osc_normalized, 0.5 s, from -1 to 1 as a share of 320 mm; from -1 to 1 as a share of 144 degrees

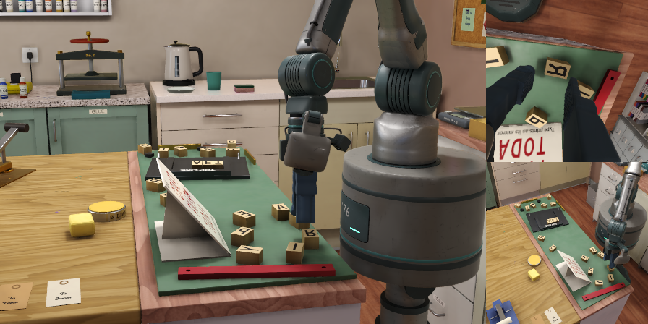R 414 308 70, 6 18 -98, 25 95 19, 48. Base. Camera 817 1267 429, -28 -93 -24, -96 29 0

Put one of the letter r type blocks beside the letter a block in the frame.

[-0.005, 0.023, -0.012, 0.000, 0.000, 0.000, -0.07, 0.000, 0.000, 0.000]
